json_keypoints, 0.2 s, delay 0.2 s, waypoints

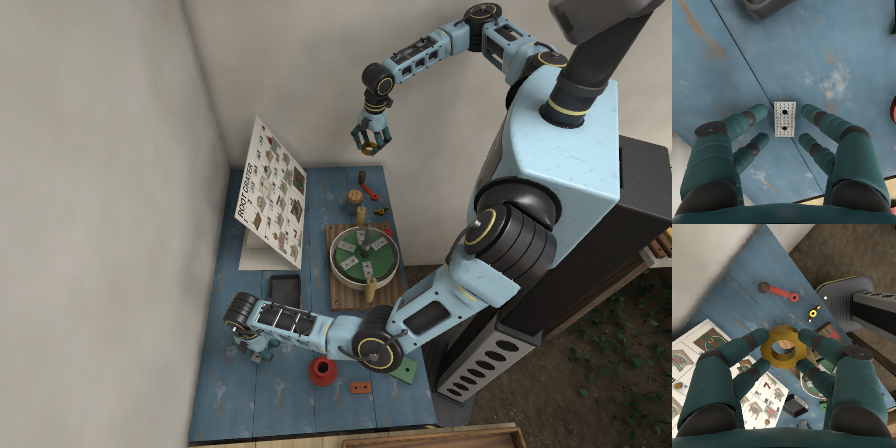R 439 -238 221, 0 0 -100, -98 22 0, 29, tips 19 -23 130, 19 22 129, -19 22 130, -19 -24 130. L 480 389 8, 0 0 -100, -100 -4 0, 34, tips 19 25 131, 19 -25 131, -19 -25 131, -19 25 131. Base. Camera 179 603 959, 24 -56 -79, -91 -42 2
{"right": {"points": [439.5, -237.8, 341.4, 463.5, -243.0, 221.4, 415.4, -232.2, 221.4], "thumb": [19.0, -23.1, 129.7], "index": [18.6, 22.3, 129.3], "middle": [-18.6, 21.7, 129.6], "ring": [-18.6, -23.5, 129.8]}, "left": {"points": [480.1, 389.2, 128.2, 453.2, 387.9, 8.3, 506.7, 389.9, 8.2], "thumb": [18.8, 24.9, 130.7], "index": [18.6, -24.8, 130.7], "middle": [-18.6, -25.0, 130.7], "ring": [-18.6, 24.9, 130.7]}, "base": [0.0, 0.0, 0.000]}

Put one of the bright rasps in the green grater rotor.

{"right": {"points": [440.2, -237.8, 341.6, 457.1, -241.2, 221.6, 423.2, -233.6, 221.6], "thumb": [18.7, -6.0, 124.3], "index": [21.6, -9.7, 113.3], "middle": [-15.6, -9.3, 114.6], "ring": [-15.6, 9.5, 113.8]}, "left": {"points": [479.7, 389.4, 108.8, 452.5, 388.2, -11.0, 505.9, 390.0, -11.3], "thumb": [18.8, 25.1, 130.7], "index": [18.6, -24.0, 130.8], "middle": [-18.6, -24.2, 130.8], "ring": [-18.6, 24.4, 130.8]}, "base": [-0.1, -0.1, 0.000]}
